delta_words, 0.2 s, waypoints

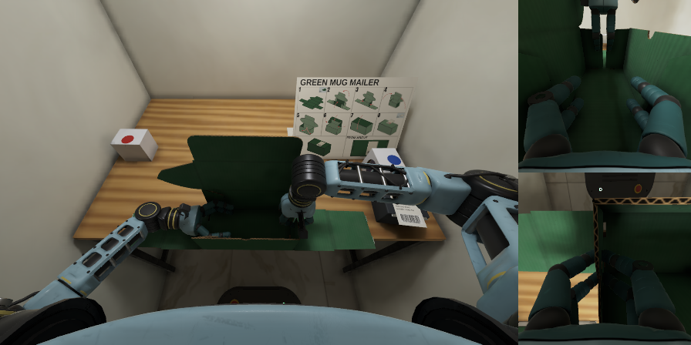R 98 530 213, 0 100 0, -100 0 0, 0, tips 20 -11 129, 19 1 128, -19 1 128, -19 -11 129. L -96 553 212, 99 14 -1, -1 0 -100, 67, tips 19 43 132, 19 -40 132, -19 -40 132, -19 42 132. Base. Head 0 54. Camera 1386, 0 81 58, 100 0 0

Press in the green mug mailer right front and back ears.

R right 1 down 3 tipaway 0t499527483i500466468m500464466r500540468 L left 1 away 1 tipaway 0 close 42t500477496i500533492m500532492r500466492 B500500500 E501500
